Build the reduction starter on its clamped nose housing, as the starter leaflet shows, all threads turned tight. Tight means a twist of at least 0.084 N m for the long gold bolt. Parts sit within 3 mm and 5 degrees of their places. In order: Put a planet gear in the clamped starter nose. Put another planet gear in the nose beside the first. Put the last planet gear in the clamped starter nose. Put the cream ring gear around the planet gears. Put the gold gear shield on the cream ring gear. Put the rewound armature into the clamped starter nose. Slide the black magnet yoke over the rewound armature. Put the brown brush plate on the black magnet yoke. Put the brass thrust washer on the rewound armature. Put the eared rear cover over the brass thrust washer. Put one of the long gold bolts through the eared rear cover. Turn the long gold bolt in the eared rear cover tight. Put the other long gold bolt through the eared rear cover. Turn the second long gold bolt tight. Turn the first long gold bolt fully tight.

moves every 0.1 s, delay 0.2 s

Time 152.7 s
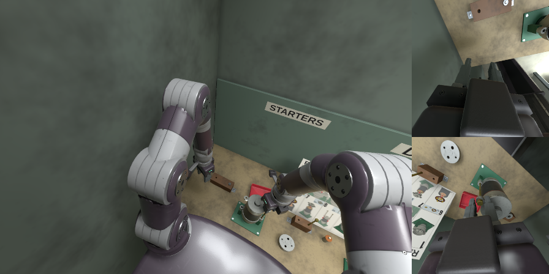C549 R564679308501600500403501477022e560558280 L497679348500600500558500419042e489556326

R500500499500444499500
R500499499500442499500
R500499499500442499500
R500499499500442500500
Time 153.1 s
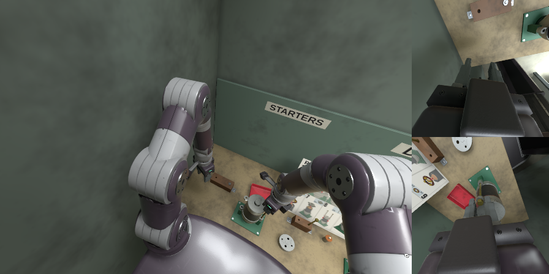C549 R564679308501600500427501431022e560558279 L497679348500600500558500419042e489555327

R500499499500441500500
R500499498500441499500
R500500498500442499500
R500500499500442499500
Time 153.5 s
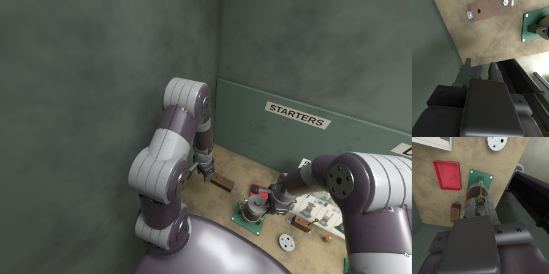C549 R564678308500600501502501400022e560557279 L497679348500600500558500419042e489555327

R500499499500441499500
R500499499500441499500
R500499499500442499500
R500500499500442499500
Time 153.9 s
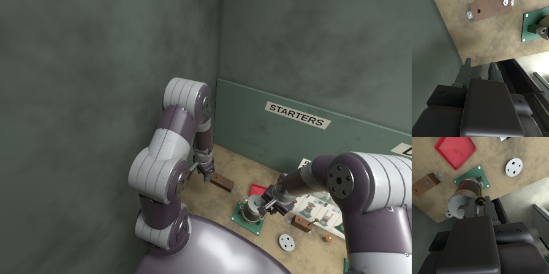C549 R564679308500600501576500435022e560557279 L497679348500600500558500419042e489555327

R500499499499441499500
R500499499499441499500
R500499499500442499500
R500500498500442499500
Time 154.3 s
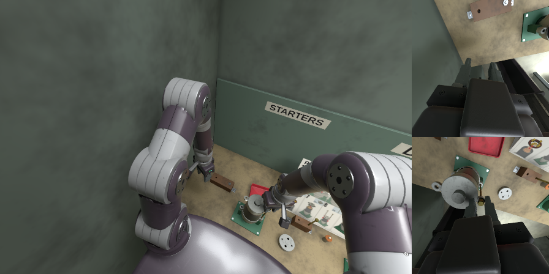C549 R564679308500600500599500513022e560557279 L497679348500600500558500419042e489555327

R500500498500442499500
R500500499500445499500
R500499499500464499500
hold
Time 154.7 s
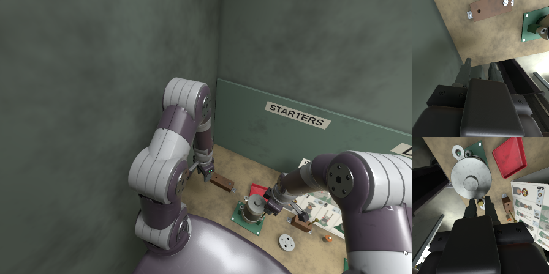C549 R564679308500600500557500582022e560557280 L497679348500600500558500419042e489555327

hold
R500500499500500500478
hold
hold
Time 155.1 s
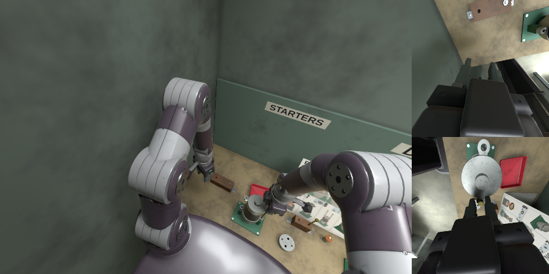C549 R564678308501600500529500596022e560557280 L497679348500600500558500419042e489555327

hold
R500500499501504500500
R500500499501524501500
R500500499500545501500
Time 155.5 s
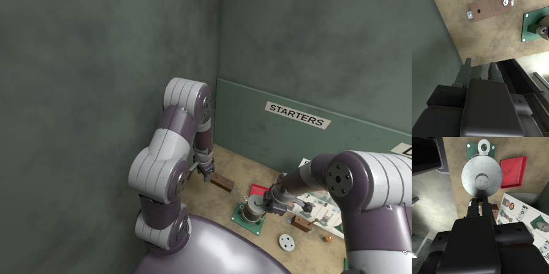C548 R564679309501600500529500596012e560557280 L497679348500600500558500419042e489555327

R500500499500556501500
R500500499500558501500
R500500499501558501500
R500500499501558501500
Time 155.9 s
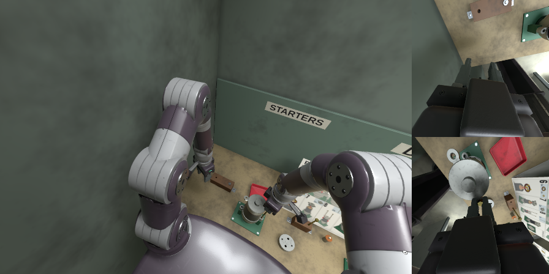C549 R564679308501600500580499561012e560557280 L497679348500600500558500419042e489555327

R500500499500558501500
R499500499500558501500
R499500499501558501500
R499500499501558501500
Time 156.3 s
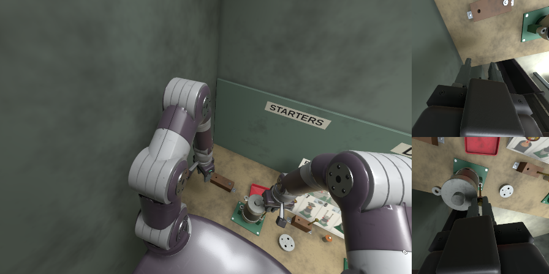C549 R564679309501600500598500482012e560557280 L497679348500600500558500419042e489555327

R499500499501558501500
R499500499501559501500
R499500499501559502500
R499500499501558502500
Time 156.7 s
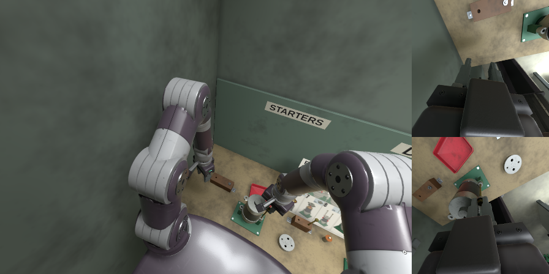C549 R564679308501600500553500415012e560557280 L497679348500600500558500419042e489555327

R499500499501558501500
R499499499500558501500
R499499499500558501500
R499499499501558501500
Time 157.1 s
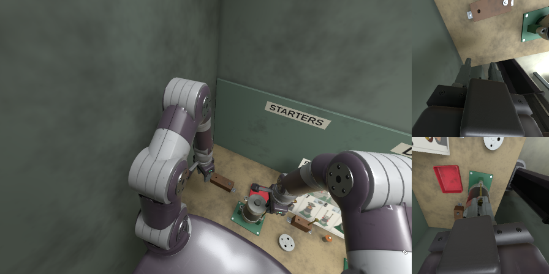C548 R564679308501600500472501404012e560557280 L497679348500600500558500419042e489555327

R499500499501558501500
R499500499501555501500
R499499499500536500500
R499499500500514500500
